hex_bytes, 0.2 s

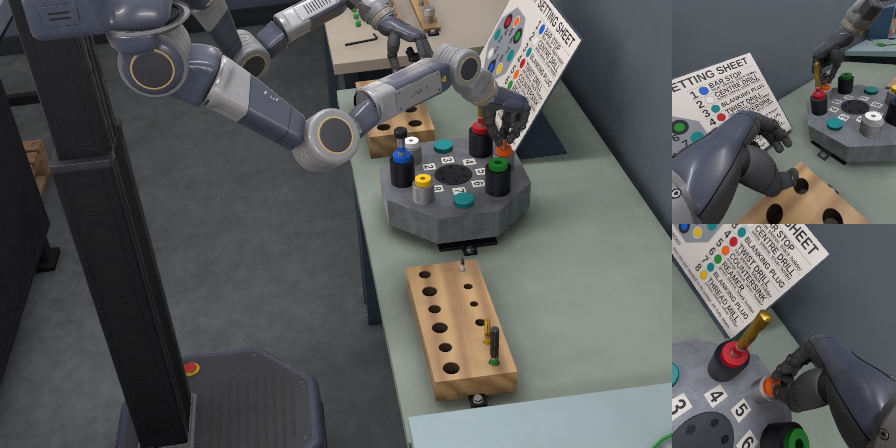R 253 887 1498, 5 100 2, 86 -5 50, 4, tips 14 36 124, 24 53 127, 6 55 125, -10 43 56, -22 42 51. L 90 868 1765, 4 88 -48, -93 21 31, 30, tips 15 -25 124, 24 -69 125, 6 -69 125, -10 -40 66, -22 -39 60. Base. Camera 1820, -5 58 81, 100 9 0

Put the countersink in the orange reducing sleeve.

800800800800800800ED87FF7D780180583F7FC7F782B802800800800800800800800800800800800800B09800800800800800800800800800800800800800800800800800800
